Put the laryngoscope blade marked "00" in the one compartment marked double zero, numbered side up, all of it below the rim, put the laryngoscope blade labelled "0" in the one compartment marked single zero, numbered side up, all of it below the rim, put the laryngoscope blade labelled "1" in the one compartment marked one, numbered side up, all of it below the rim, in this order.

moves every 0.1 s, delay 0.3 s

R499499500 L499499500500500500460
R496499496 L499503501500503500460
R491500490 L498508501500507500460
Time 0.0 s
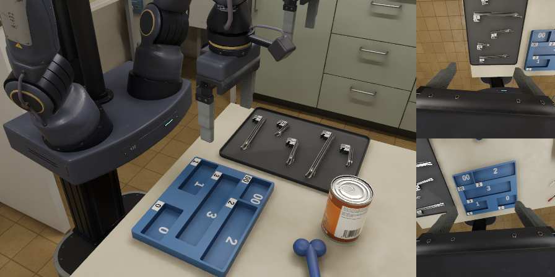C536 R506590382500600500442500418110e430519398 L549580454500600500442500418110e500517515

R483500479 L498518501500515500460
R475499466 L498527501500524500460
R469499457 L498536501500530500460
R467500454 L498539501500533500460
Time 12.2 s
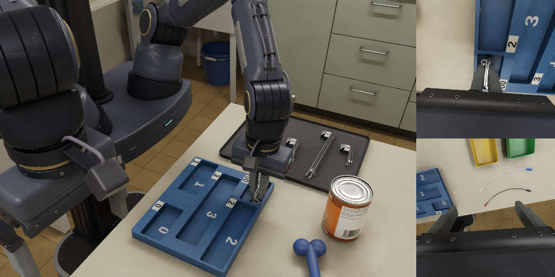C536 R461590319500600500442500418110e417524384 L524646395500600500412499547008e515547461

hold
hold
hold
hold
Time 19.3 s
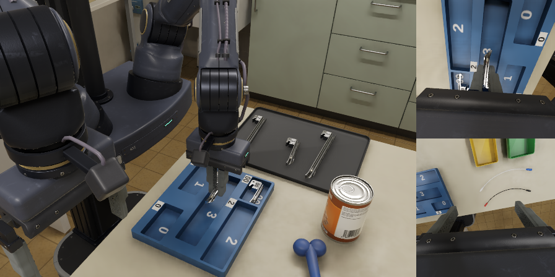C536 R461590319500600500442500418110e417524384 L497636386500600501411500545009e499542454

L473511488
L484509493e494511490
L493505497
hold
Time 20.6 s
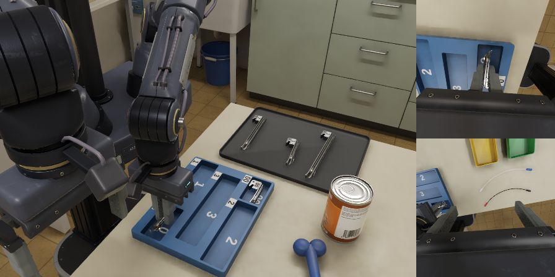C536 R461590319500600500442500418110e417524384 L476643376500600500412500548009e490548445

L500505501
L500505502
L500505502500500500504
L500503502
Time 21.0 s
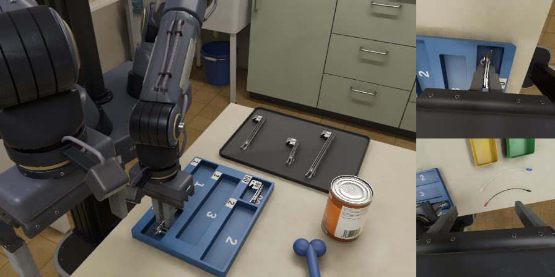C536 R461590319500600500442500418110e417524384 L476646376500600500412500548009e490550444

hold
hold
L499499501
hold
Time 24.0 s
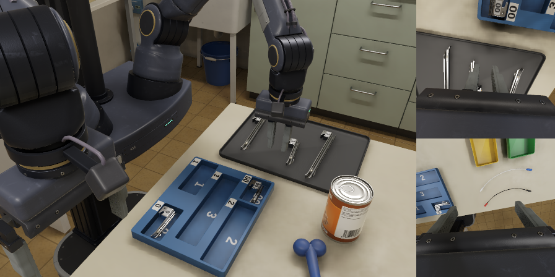C536 R461590319500600500442500418110e417524384 L541637426499600500409499542022e520533486

L508499507
hold
hold
L500507501500499499500
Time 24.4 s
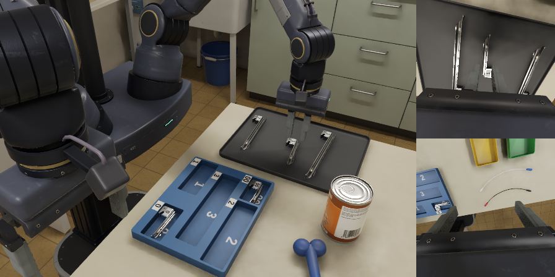C536 R461590319500600500442500418110e417524384 L552637435499600500409499541022e523534493

L500514501
L499518501
L499518500
L499517501
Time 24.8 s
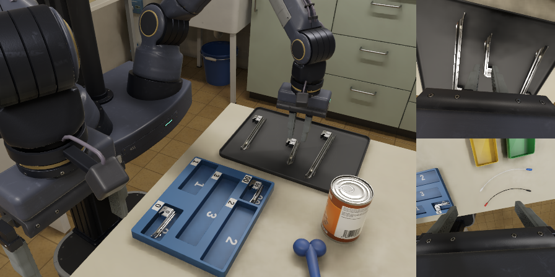C536 R461590319500600500442500418110e417524384 L552639435500600500408500540022e524534493

L499513501
L500508501
L500505501
L500502501
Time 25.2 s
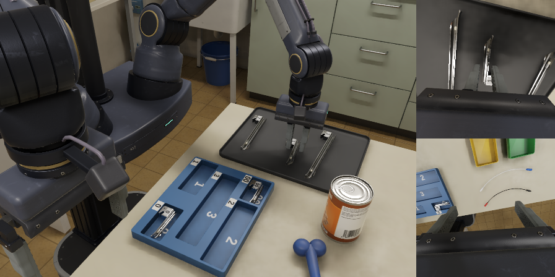C536 R461590319500600500442500418110e417524384 L552646435500600500408500540022e526537490

hold
hold
L500499501500500499485
hold
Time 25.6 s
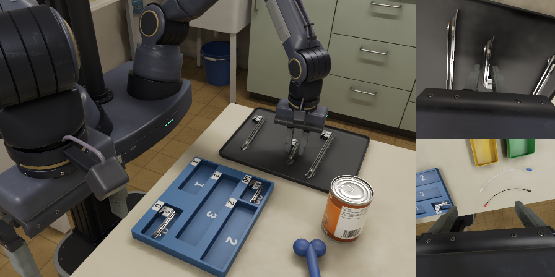C536 R461590319500600500442500418110e417524384 L552648435500600500408500540022e527539489

hold
hold
hold
hold
hold
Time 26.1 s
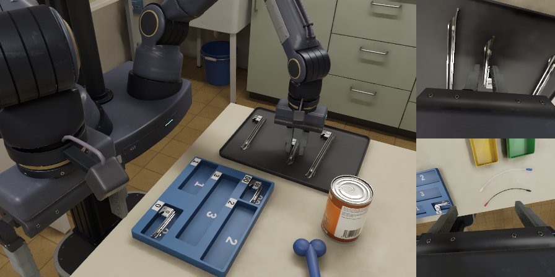C536 R461590319500600500442500418110e417524384 L552648435501600500408501540011e526538489

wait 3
L499491501
L498481500
L489474496
L478473492500501501500
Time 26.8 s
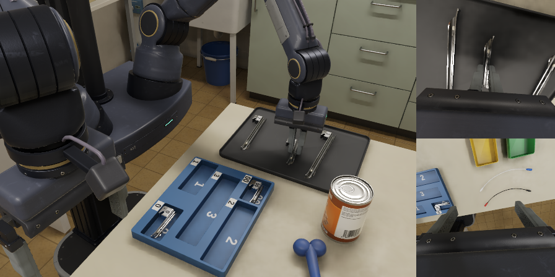C536 R461590319500600500442500418110e417524384 L552648435501600500408500540010e526538489

L465480487500502501500
L456489482500502500500
L451496480500502500500
L451499480500502501500
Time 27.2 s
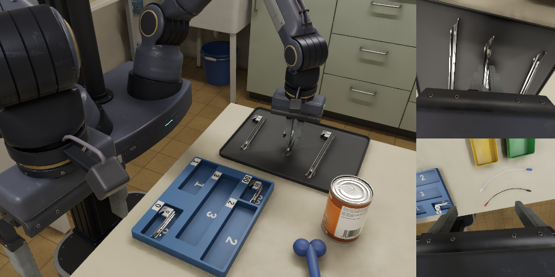C536 R461590319500600500442500418110e417524384 L546638432500600500409500540010e521532491

L450500480500502501500
L450499479500502500500
L451501479499502500500
L453503481499502501500
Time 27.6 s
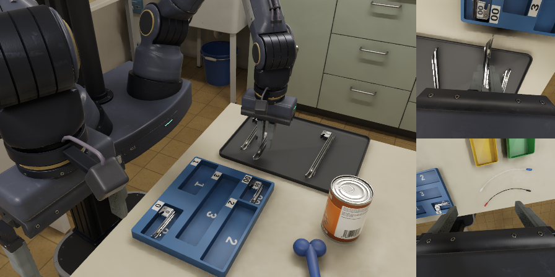C536 R461590319500600500442500418110e417524384 L526636424500600500410500543010e514530484

L456507483500502501500
L462511485500502500500
L473511489
L483509494
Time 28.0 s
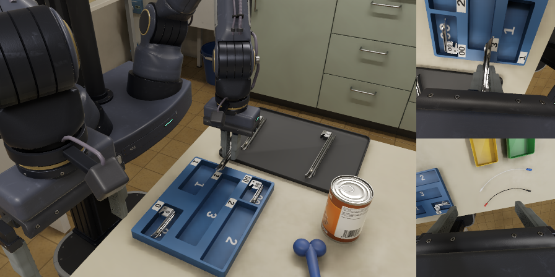C536 R461590319500600500442500418110e417524384 L506637415500600500411500546010e507530475

L494504498
L498501501
hold
hold
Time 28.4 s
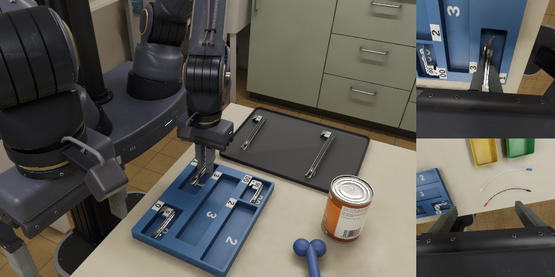C536 R461590319500600500442500418110e417524384 L495642410500600500412500547010e504531469

hold
L500501501500501500500
L500504501
L500505502
L500505502
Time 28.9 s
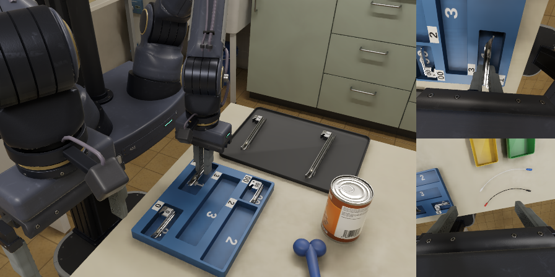C536 R461590319500600500442500418110e417524384 L495642411500600500412500547010e504531469

L500505501
L500505501
L500505501
L499505502
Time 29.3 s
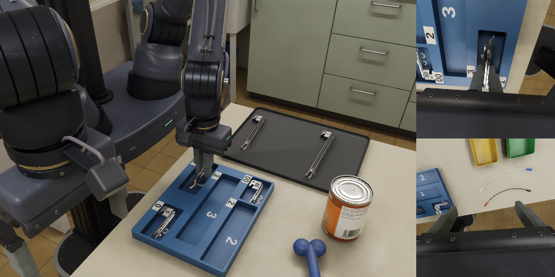C536 R461590319500600500442500418110e417524384 L495644411500600500412500548010e504532468

L499505501
L499504501500501500510
L500502501500500500503
hold
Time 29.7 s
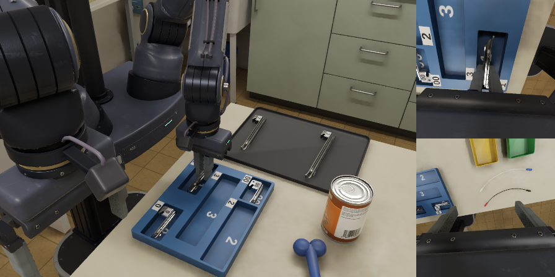C536 R461590319500600500442500418110e417524384 L495647411500600500412500548010e504534466

hold
hold
hold
hold
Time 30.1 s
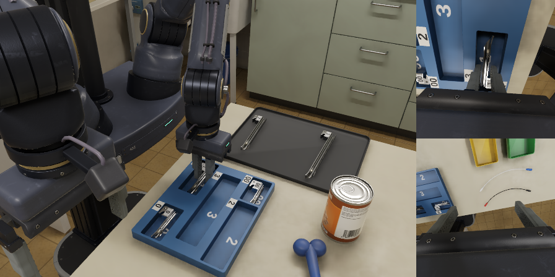C536 R461590319500600500442500418110e417524384 L495648411500600500412500548020e504534466

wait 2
L499493501
L499486501
L500477501
L500469501500500500540
L500458501500500500540
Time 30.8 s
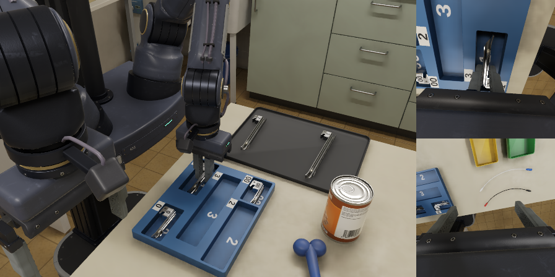C536 R461590319500600500442500418110e417524384 L495646411500600500412500548013e504533467

L500451501500500500540
L500453501500500500540
L500461502500500500540
L499473501500500500540
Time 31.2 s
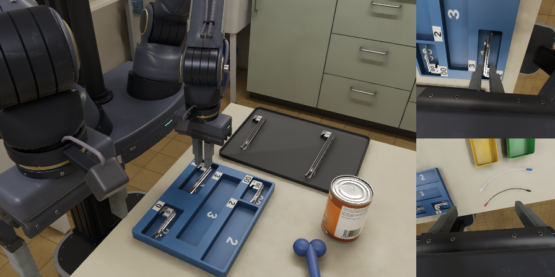C536 R461590319500600500442500418110e417524384 L495635411500600500412500548013e503529473

L500484501500500500540
L500492501500500500540
L500497502500500500536
hold
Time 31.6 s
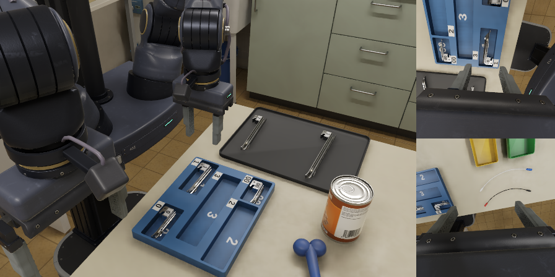C536 R461590319500600500442500418110e417524384 L495618411500600500412500548067e501523481

L499500501
hold
hold
hold
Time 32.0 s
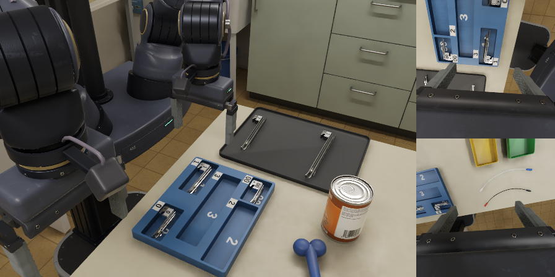C536 R461590319500600500442500418110e417524384 L495616411500600500412500548110e501523481

hold
hold
hold
hold
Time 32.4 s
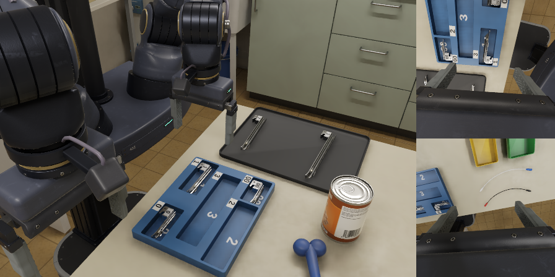C536 R461590319500600500442500418110e417524384 L495617411500600500412500548110e501523481

hold
hold
hold
hold
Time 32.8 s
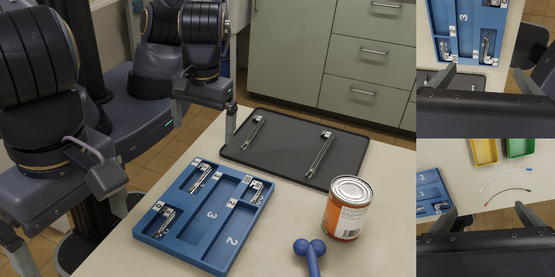C536 R461590319500600500442500418110e417524384 L495617411500600500412500548110e501523481

done
